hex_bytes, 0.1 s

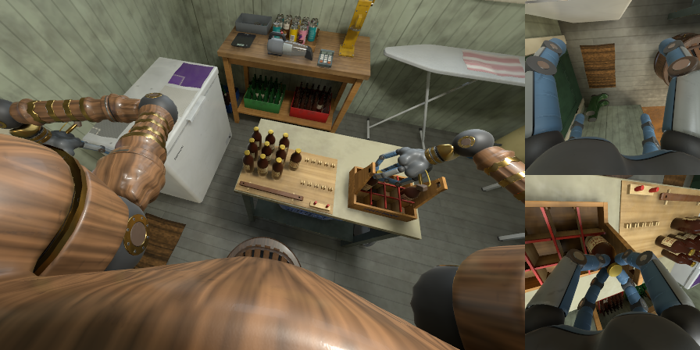R 511 677 356, -40 91 11, -44 -30 85, 21, tips 0 -19 177, 20 -1 178, -1 22 177, -21 0 178. L -740 643 381, 0 100 -1, 90 0 44, 195, tips 0 110 179, 110 0 179, 0 -110 179, -110 0 179. Base. Camera 879, 0 89 46, 100 0 0

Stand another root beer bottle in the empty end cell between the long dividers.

7DA7DD86E800800800F75800800800800800800800800800800800800800800800800800800000800800800800800800800800800800800800800800800
